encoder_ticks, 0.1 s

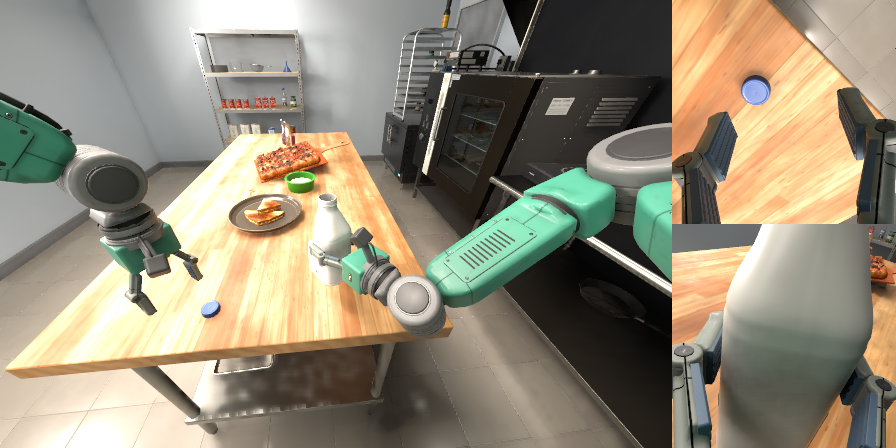R joints 103 29 54 133 -16 73 119, 500 -44 178, 86 50 -10, 50 -87 0, 70. L joints 150 17 19 119 -37 -42 91, 430 249 154, 0 0 -100, -80 60 0, 72. Torso joints 385. Base. Camera 132 -11 486, 81 -10 -58, -12 -99 0
3217,2375,2662,3558,1866,2880,3403,70,3756,2238,2262,3403,1630,1575,3088,72,385,0,0,2048

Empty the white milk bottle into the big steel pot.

3218,2375,2662,3559,1864,2882,3403,61,3756,2237,2262,3404,1630,1576,3088,72,386,0,0,2048
